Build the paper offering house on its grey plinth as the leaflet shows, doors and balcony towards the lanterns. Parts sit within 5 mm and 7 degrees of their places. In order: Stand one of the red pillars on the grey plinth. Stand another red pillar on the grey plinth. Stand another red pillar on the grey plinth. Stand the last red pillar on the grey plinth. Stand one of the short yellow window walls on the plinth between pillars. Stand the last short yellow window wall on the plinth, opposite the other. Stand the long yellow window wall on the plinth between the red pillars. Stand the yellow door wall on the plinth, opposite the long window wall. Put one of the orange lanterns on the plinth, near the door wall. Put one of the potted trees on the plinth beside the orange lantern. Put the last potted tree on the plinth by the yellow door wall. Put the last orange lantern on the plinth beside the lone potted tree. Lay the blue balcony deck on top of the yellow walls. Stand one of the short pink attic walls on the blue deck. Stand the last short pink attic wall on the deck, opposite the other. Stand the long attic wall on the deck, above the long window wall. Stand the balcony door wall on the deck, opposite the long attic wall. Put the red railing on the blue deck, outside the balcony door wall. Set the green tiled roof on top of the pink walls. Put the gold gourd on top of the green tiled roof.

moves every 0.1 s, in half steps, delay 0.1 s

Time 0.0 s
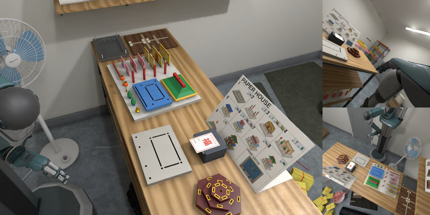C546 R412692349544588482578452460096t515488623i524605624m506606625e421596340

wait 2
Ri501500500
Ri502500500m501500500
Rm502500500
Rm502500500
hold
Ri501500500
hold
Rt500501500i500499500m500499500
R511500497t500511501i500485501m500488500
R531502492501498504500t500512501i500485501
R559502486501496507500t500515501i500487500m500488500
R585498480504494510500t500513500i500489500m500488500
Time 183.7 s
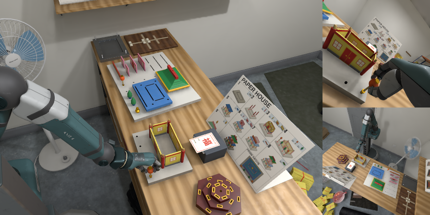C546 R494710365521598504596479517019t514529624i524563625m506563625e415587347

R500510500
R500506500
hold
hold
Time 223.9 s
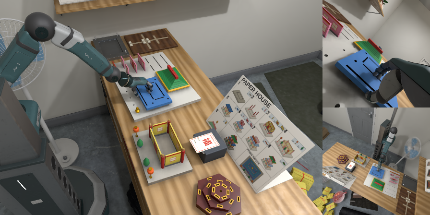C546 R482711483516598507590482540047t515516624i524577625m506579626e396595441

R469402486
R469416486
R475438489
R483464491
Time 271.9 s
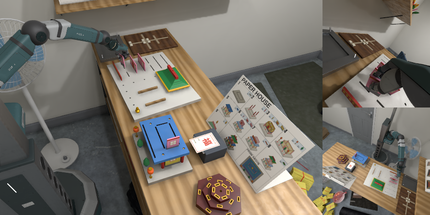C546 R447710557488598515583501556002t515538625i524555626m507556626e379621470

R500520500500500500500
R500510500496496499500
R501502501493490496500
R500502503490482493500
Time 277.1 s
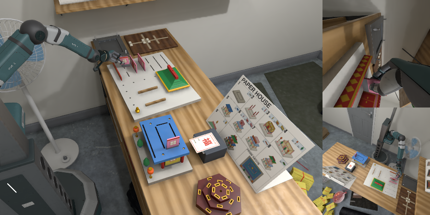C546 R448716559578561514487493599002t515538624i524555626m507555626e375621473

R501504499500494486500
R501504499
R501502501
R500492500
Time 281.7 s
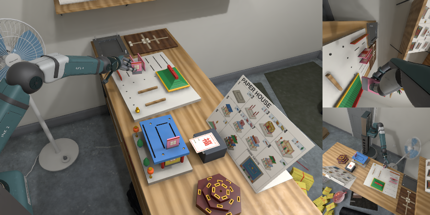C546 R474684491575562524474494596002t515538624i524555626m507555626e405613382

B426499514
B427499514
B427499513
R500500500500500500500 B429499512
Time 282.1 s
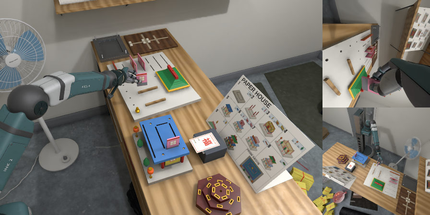C546 R482684467574562527470494595002t515538624i524555626m507555626e417613355

B432499512
B434499512
B438499511
B441499510
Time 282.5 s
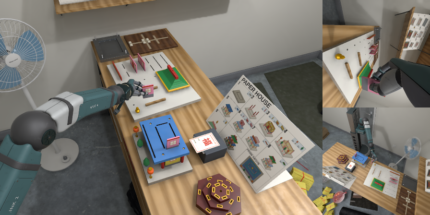C546 R490684446573562530466494594002t515538624i524555626m507555626e429613332

B445500509
B449500508
B454500509
B459500509
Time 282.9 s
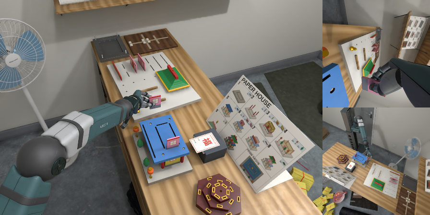C546 R497684430572562532464494593002t515538624i524555626m507555626e440613314

B464500507
B470500506
B475500505
B481500504
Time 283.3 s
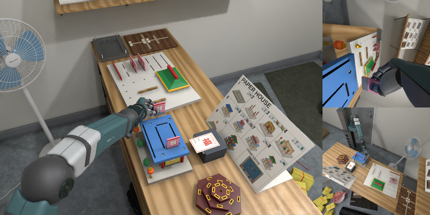C546 R501684420571562533462494592002t515538624i524555626m507555626e446613303

B487500503
B493500502
hold
hold
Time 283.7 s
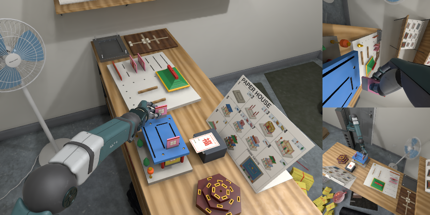C546 R502684418571562534462494592002t515538624i524555626m507555626e448613300

hold
hold
R503510492500500497500
R506520483501500496500
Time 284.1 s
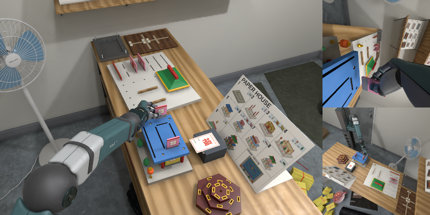C546 R502685417572561534462494592002t515538624i524555626m507555626e448613300

R506528486501500496500
R504528490
R503518494
R501506499
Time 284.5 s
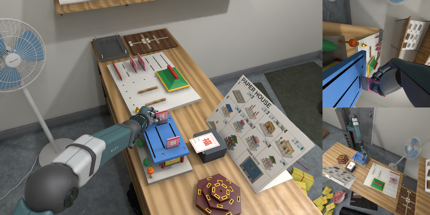C546 R503690415573560534462494592002t515538624i524555626m507555626e448613300

hold
R500500500
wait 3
R501500499
hold
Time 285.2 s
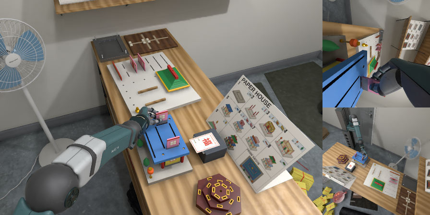C546 R503690415573560534462494592002t515538624i524555626m507555626e448613300

hold
hold
R500500500501500499500
R497500500
R497502500
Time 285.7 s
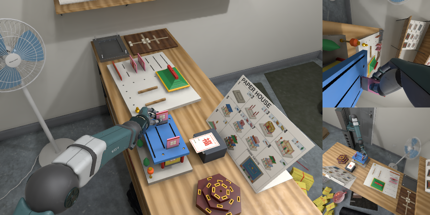C546 R503690415573559534462494592002t515538624i524555626m507555626e448613300

R500506500
R500512500
R500514500
R500514500
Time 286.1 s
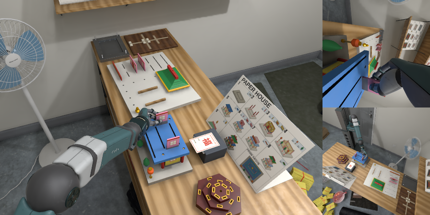C546 R503692415573559534461494592002t515538624i524555626m507555626e449614301

R500514500
R500510500
hold
hold
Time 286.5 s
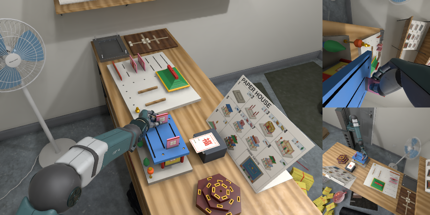C546 R503694415573559534462494592002t515538624i524555626m507555626e449615302

hold
hold
R500502500
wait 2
Rt500502500
Rt500501500i500499500m500499500
Rt500499500i500501500m500501500
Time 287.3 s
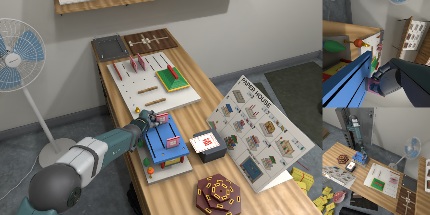C546 R503694415573559534462494592003t514538624i524555626m507555626e449615302

Rt500497500i500504500m500504500
Rt500495500i500506500m500506500
Rt501494500i500507500m500507500
Rt501496500i500504500m500504500
hold
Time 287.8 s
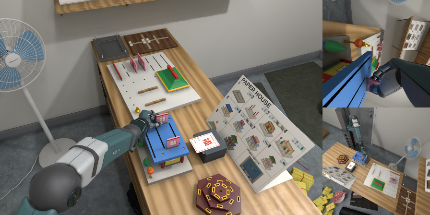C546 R503694415573559534462494592015t515532624i524562626m507562626e449616302

R500496500
R500478500m500500499
R497458500
R497438500500502503500
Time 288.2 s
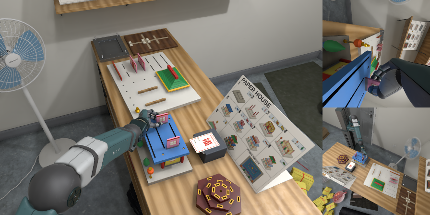C546 R503691415573559534461494592016t515531624i524563626m507563625e448613300

R496430501501504510500
R494446506503510520500
R489468508504514530500
R487482510504516533500
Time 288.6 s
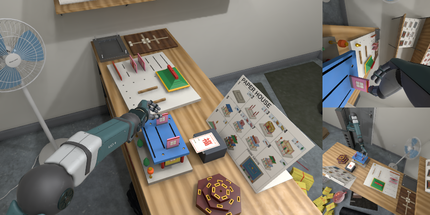C546 R502679415568566532467489594016t515531624i524563626m507563625e447609298

R487488510504516533500
R487492510504518533500
R487494510506518534500
R487494510504520533500
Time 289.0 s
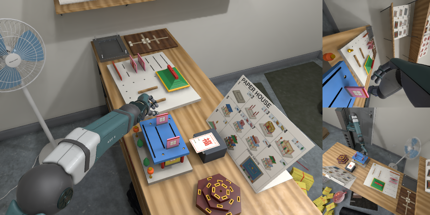C546 R499677417554580527483479596016t515531624i524563626m507563625e447610299

R487496510504518533500
R487498510504520533500
R487498510504520533500
R487496510503520531500
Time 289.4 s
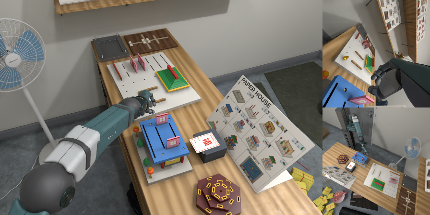C546 R495677419536590523503474597016t515531624i524563626m507563625e447612300

R487498510503520531500
R489500508504522530500
R489500508504522530500
R487500507503522531500
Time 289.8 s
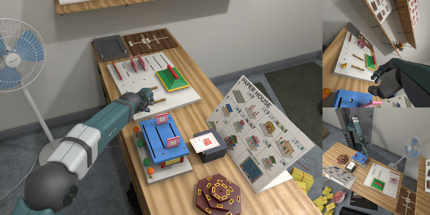C546 R492677421518596521524475594016t515531624i524563626m507563625e447615302

R487502507501522530500
R489502508503524528500
R489502508503524528500
R489502508503524528500
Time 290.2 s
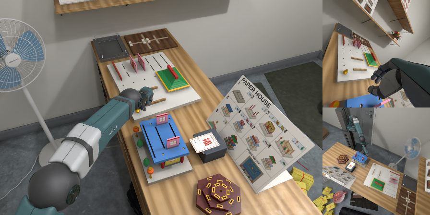C546 R489678423500598521545481587016t515531624i524563626m507563625e447618304

R489502508503524528500
R487504507501524527500
R489504506500524525500
R492502506501520521500
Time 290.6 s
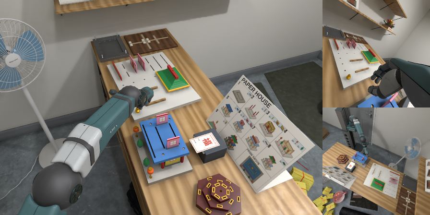C546 R486678425484596524563492577016t515531624i524563626m507563625e447622306

R493502504500514514500
hold
R499500501501502501500
hold
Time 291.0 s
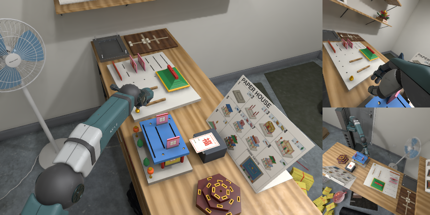C546 R484679425477594525570497572016t515531624i524563626m507563625e447623306

R500498500500500500500
hold
hold
hold
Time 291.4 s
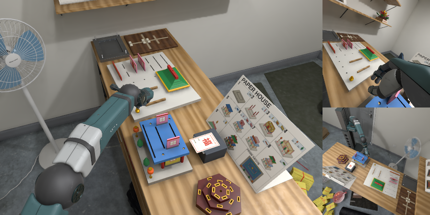C546 R484679425477594526570497571016t515531624i524563626m507563625e447623306

B503500499
B508500498
B515500496
B521500494
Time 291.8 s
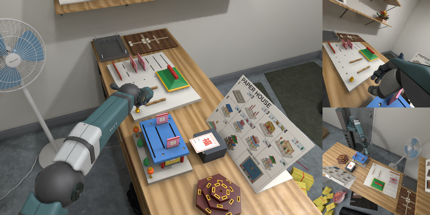C546 R483678428477594526570497571016t515531624i524563626m507563625e446623309

B528500491
B533500490
B539500488
B544499487
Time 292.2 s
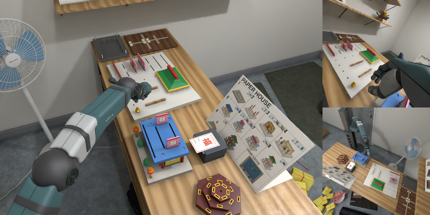C546 R481678437478594526572497569016t515531624i524563626m507563625e440623320

B549499485
B554499486
B558499485
B562499483
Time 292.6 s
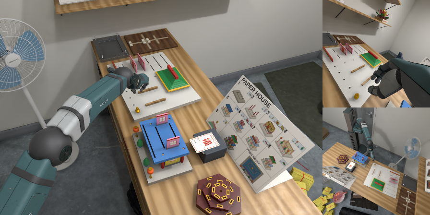C546 R478678453479594527575497566016t515531624i524563626m507563625e432623338

B565499482
B568499481
B570499480
R501500499 B572499479
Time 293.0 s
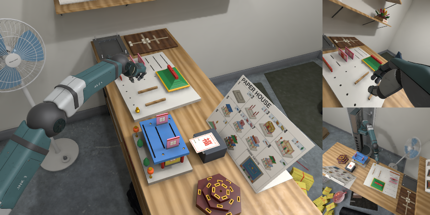C546 R475678474481594529579497561016t515531624i524563626m507563625e422623361

B574498479
B575498479
B574499480
B574499480
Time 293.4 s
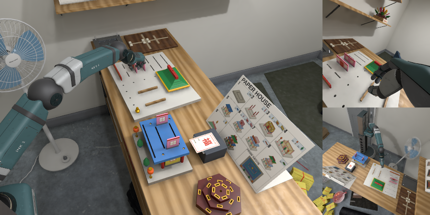C546 R473678497483594530583497556016t515531624i524563626m507563625e413623388

B574498479
B573498479
B570499481
R499500501 B567499482
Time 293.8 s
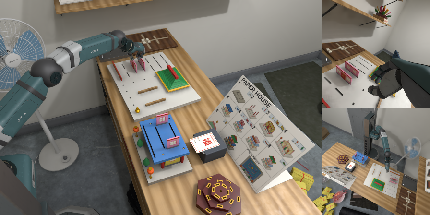C546 R473679520485594531586497551016t515531624i524563626m507563625e406623414

B565499482
R500500500 B562499482
B558499484
B553499485
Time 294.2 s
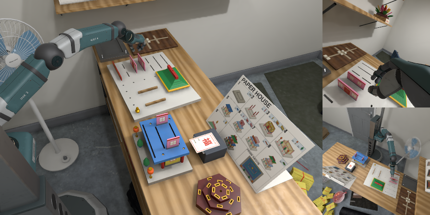C546 R473679539486594531588497546016t515531624i524563626m507563625e402623437

B549499487
B544499488
B538499490
B533499492
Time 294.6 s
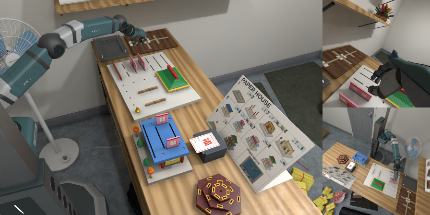C546 R475679553488594532590497543016t515531624i524563626m507563625e399623454

B527500494
B521500495
B514500496
B508500496
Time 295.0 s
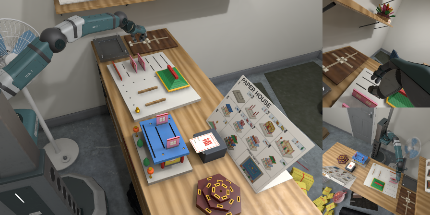C546 R475679561488594532591497542016t515531624i524563626m507563625e398623462

hold
hold
hold
hold
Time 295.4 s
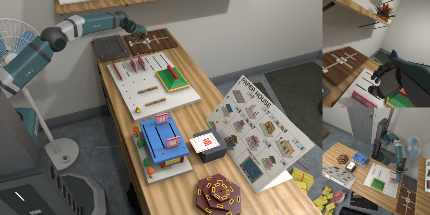C546 R475678561488594532591497541016t515531624i524563626m507563625e398623463

hold
R501516501
R503536500
R506560500
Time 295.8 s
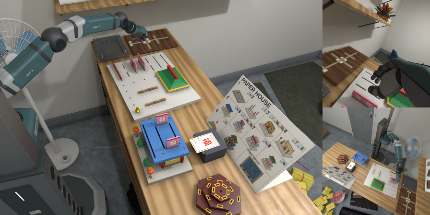C546 R476682561488594532591497541016t515531624i524563626m507563625e398624463

R507578501500502500500
R508590503501502501500
R508594503
R504592501
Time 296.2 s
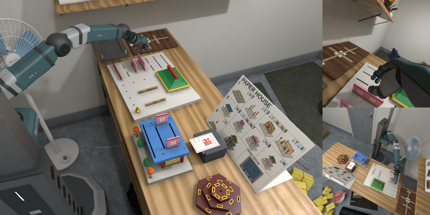C546 R477700561488594532592498540016t515531624i524563626m507563625e401633465

R501586499
R499574499
R497562497
R499544499
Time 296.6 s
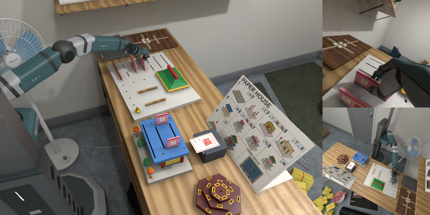C546 R477717561488594532592498540016t515531624i524563626m507563625e402641467

R499532499
R500516500
hold
hold
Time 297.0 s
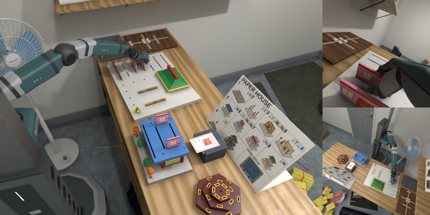C546 R477721561488594533592498540016t515531624i524563626m507563625e402644467

Rt500505500i500494499m500496500
hold
Rt500505500i500494500m500496500
Rt500505500i500496500m500495500
Rt500504500
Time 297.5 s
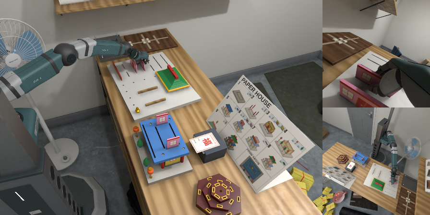C546 R477721561488594533592498540006t515536624i524557626m507558625e402644467

Rt500504500i500501500m500495500
Rt500501500i500498500m500499500
Rt500502499i499498499
Ri499497499
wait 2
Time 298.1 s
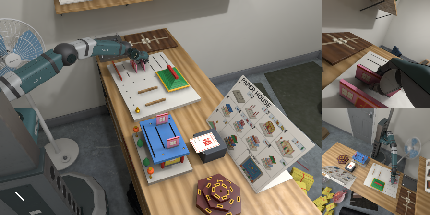C546 R477721561488594533592498540003t515539624i524556626m507557625e402644467

Rm500499499
hold
R500500500
R503498500
R503488500
R501474501
R501456499
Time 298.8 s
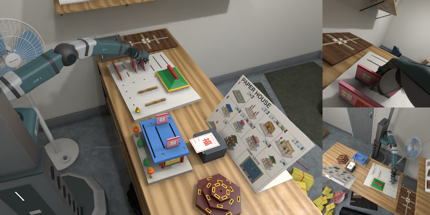C546 R477718561488594533592498540003t515538624i524556625m507556625e402643467

R503438494500502500500
R506422483
R509410472500504500500
R514404460500506500500
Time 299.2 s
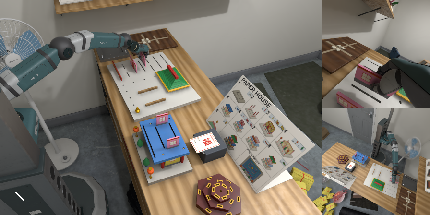C546 R479702558489594533592497539003t515538624i524555625m507556625e401631464

R517408449500506500500
R521412439499508501500
R524416434499510501500
R526422432500510500500
